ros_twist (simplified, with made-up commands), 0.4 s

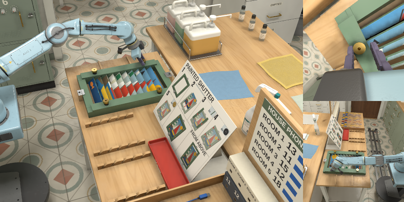R 839 102 908, 44 -16 -89, -34 -94 0, 37. Base. Camera 329 -1312 1968, 28 69 -67, 93 -36 2

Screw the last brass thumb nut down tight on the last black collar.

twist: {linear: {x: 0.003, y: 0.006, z: 0.033}, angular: {x: 0.00, y: 0.00, z: 0.00}}
gripper: {position: 0.037}
cmd_vel: {linear: {x: 0.000, y: 0.000}, angular: {z: 0.000}}
